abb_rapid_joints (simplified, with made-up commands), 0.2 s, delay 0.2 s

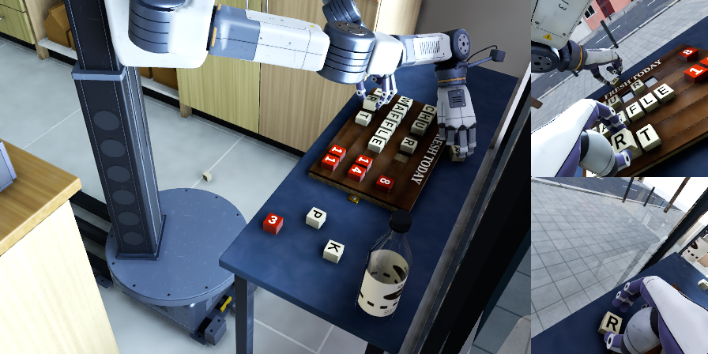R joints 80 1 -101 38 -123 92 -43, 713 -142 801, 20 -1 -98, -2 -100 0, 38, tips 15 20 124, 24 74 126, 7 73 125, -10 40 66, -21 39 59. L joints 76 33 -97 110 38 -52 67, 522 -4 818, 3 -14 -99, -87 49 -9, 25, tips 15 -28 124, 23 -68 125, 7 -68 125, -10 -43 56, -22 -42 51. Torso joints 635. Base. Camera 257 -1086 1588, 1 72 -69, 100 1 3
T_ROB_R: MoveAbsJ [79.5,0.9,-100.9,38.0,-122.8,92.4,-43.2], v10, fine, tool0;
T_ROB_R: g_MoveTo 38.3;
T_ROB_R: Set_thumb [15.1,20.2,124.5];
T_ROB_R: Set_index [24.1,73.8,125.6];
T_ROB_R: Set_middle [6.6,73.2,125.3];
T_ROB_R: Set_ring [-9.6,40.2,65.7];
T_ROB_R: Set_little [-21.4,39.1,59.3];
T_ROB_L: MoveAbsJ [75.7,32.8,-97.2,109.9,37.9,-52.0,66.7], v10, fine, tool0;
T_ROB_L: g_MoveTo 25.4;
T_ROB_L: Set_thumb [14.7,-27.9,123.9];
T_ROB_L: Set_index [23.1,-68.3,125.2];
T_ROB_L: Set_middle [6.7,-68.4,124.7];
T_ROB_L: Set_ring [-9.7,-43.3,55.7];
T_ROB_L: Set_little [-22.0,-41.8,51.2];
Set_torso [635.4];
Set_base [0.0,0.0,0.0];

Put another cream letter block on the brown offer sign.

T_ROB_R: MoveAbsJ [79.2,1.4,-100.9,39.0,-123.0,91.4,-42.7], v20, fine, tool0;
T_ROB_R: g_MoveTo 38.1;
T_ROB_R: Set_thumb [15.0,20.1,124.5];
T_ROB_R: Set_index [23.7,74.0,125.6];
T_ROB_R: Set_ring [-9.6,40.2,65.8];
T_ROB_R: Set_little [-21.2,39.2,59.3];
T_ROB_L: MoveAbsJ [74.0,32.9,-97.2,109.5,35.8,-51.3,67.7], v40, fine, tool0;
T_ROB_L: g_MoveTo 10.5;
T_ROB_L: Set_thumb [16.2,-45.0,119.0];
T_ROB_L: Set_index [22.2,-58.9,123.0];
T_ROB_L: Set_middle [5.8,-60.2,121.9];
T_ROB_L: Set_ring [-9.8,-42.6,55.9];
T_ROB_L: Set_little [-21.5,-41.4,51.6];
